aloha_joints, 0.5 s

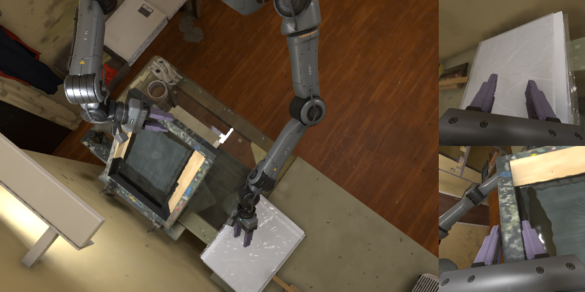R joints 93 -3 -93 40 -69 65 -102, 533 141 1114, -47 75 -47, 71 0 -71, 36. L joints 38 46 -46 55 -6 -33 -155, 695 587 829, 70 43 -57, -5 -76 -64, 49. Torso joints 419. Base. Camera 603 404 1967, -13 -10 -99, -61 80 0
[0.659, 0.800, -0.799, 0.964, -0.097, -0.575, -2.698, 0.53, 1.630, -0.053, -1.627, 0.692, -1.204, 1.129, -1.786, 0.39, 0.419, 0.000, 0.000, 0.000]

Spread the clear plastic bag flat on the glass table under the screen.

[0.630, 0.794, -0.821, 1.068, -0.069, -0.669, -2.678, 0.54, 1.630, -0.053, -1.630, 0.691, -1.203, 1.133, -1.785, 0.00, 0.419, 0.000, 0.000, 0.000]
